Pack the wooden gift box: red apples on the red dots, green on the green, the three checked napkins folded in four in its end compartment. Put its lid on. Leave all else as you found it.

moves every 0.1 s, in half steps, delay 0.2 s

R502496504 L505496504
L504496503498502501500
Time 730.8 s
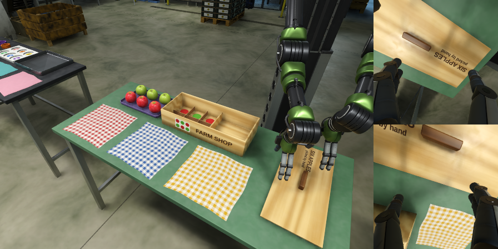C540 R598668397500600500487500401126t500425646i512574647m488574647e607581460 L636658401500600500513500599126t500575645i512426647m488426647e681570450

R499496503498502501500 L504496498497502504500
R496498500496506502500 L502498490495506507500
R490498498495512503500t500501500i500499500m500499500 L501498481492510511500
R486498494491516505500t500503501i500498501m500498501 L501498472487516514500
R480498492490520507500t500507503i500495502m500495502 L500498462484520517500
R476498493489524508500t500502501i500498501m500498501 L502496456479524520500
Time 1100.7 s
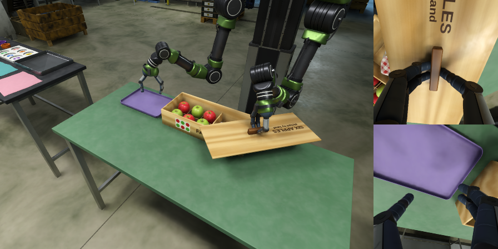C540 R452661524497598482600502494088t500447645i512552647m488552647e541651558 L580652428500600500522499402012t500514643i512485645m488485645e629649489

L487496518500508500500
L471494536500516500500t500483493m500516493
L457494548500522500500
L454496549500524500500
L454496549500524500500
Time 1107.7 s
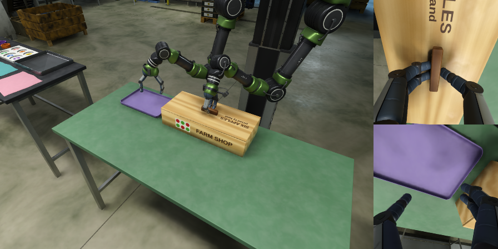C540 R452661524497598482600502494099t500442646i512557647m488557647e541651558 L532661476500600502447502415014t500515643i512484645m488484645e616646501

Ri500501500m500501500
Lt500504501i500497501m500497501
Rt500497500i500503500m500503500 Lt500507502i500494501m500494501
L503498501t500508502i500494501m500494501
Rt500496500i500503500m500503500 L503496501t500506501i500495501m500495501
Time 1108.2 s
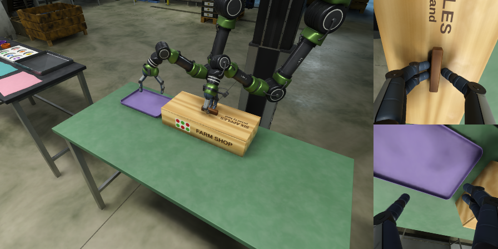C540 R452661524497598482600502494105t500438646i512561646m488561646e541651558 L532661476500600502447502415022t500519644i512480645m488480645e616646501

Rt500496500i500504500m500504500 L503492501t500506501i500494501m500494501
Ri500504500m500504500 L503488501
Rt500496500i500505500m500505500 L503482501t500506500i500494500m500494500
Rt500497500 L503478501t500503500i500497500m500497500
Rt500495500i500504500m500504500 L503476501t500506500i500494500m500494500
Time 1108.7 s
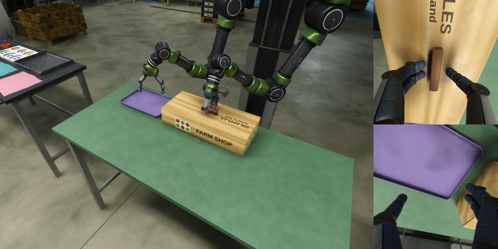C540 R452661524497598482600502494117t500432646i512566646m488566646e541651558 L532660476500600502447502415041t500529646i512472647m488472647e616646501

Ri500503500m500503500 L503476501t500503500i500497500m500497500
Rt500496500i500504500m500504500 L503476501t500506500i500494500m500494500
L503476501t500503500i500497500m500497500
L503476501t500506500i500494500m500493500
L504476500t500503500i500496500m500496500
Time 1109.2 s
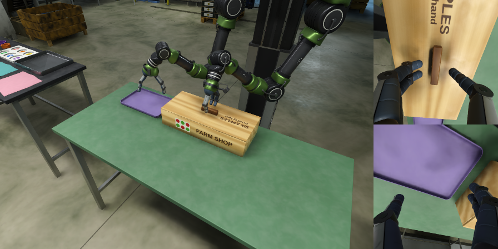C540 R452661524497598482600502494126t500426645i512573646m488573646e541651558 L532655476500600502447502415053t500536646i512465647m488466647e614645500

L507476501498500501500t500507500i500493500m500493500
L509476500t500504500i500496500m500497500
L512476501t500507500i500494500m500494500
L512476501498500501500t500504500
L515476499t500506500i500494500m500494500
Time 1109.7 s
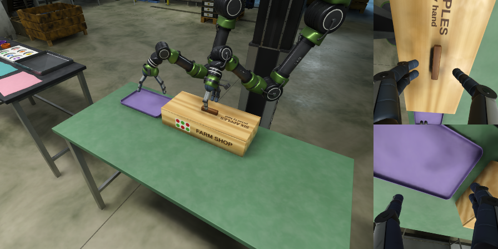C540 R452661524497598482600502494126t500425645i512574646m488574646e541651558 L533650476500600502447501415068t500543646i512458647m488458647e612644500

L517478498496500502500
L520478499t500506500i500494500m500494500
L521480498496500502500
L521480498496500502500t500505500i500494500m500494500
L521480498496500502500t500504500i500495500m500495500
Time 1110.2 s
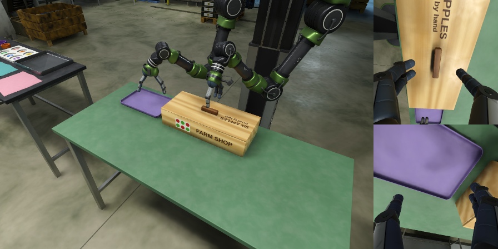C540 R452661524497598482600502494126t500425645i512574646m488574646e541651558 L536645475499600500447499415083t500551646i512451647m488451647e612644500

L521480498496500502500t500505500i500494500m500494500
L522480499t500505500i500495500
L522480499496500500500t500506500i500495500m500495500
L522480499496500500500t500505499i500495499m500495499
L521480498496500502500t500505499i500495499m500495499
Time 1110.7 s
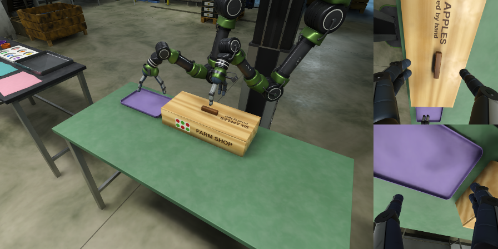C540 R452661524497598482600502494126t500425645i512574646m488574646e541651558 L540641474497600498447497415098t500558646i512443647m488443647e613645500

L523480497496500502500t500505500i500495500m500495500
L523480497496500502500t500505500i500495500m500495500
L521480498496500502500t500503500i500497500
L521480498496500502500t500504500i500496500m500496500
L522480499496500502500t500504500i500496500m500496500
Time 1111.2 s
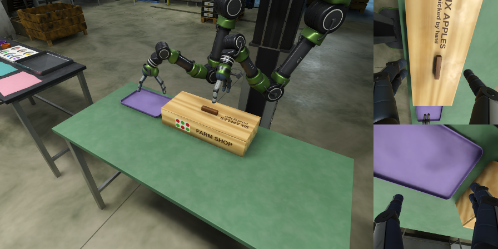C540 R452661524497598482600502494126t500425645i512574646m488574646e541651558 L544637474496600495447493415114t500566645i512435647m488435647e614645501

L522480499t500505500i500495500m500495500
L522480499496500502500
L519484497t500504500i500496500m500496500
L515486499
L509492500497500499500
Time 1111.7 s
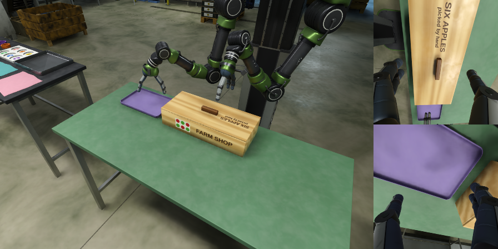C540 R452661524497598482600502494126t500425645i512574646m488574646e541651558 L548632473495600492447491415126t500573645i512428646m488429647e614645501

hold
hold
hold
hold
hold
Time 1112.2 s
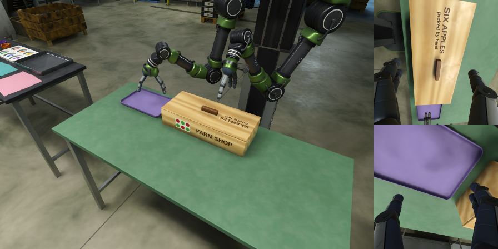C540 R452661524497598482600502494126t500425645i512574646m488574646e541651558 L550631473495599491447489416126t500575645i512426646m488426646e614645501

hold
hold
hold
hold
hold
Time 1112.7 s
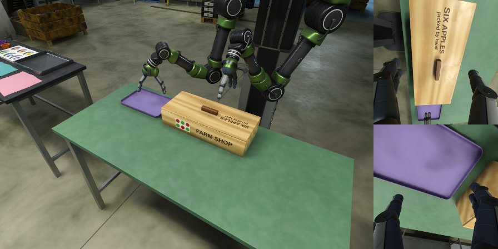C540 R452661524497598482600502494126t500425645i512574646m488574646e541651558 L550631473495599491447489416126t500575645i512426646m488426646e614645501

hold
hold
hold
hold
hold
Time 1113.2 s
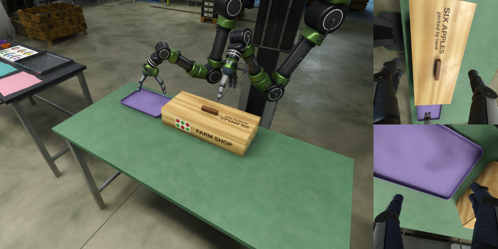C540 R452661524497598482600502494126t500425645i512574646m488574646e541651558 L550631473495599491447489416126t500575645i512426646m488426646e614645501

done
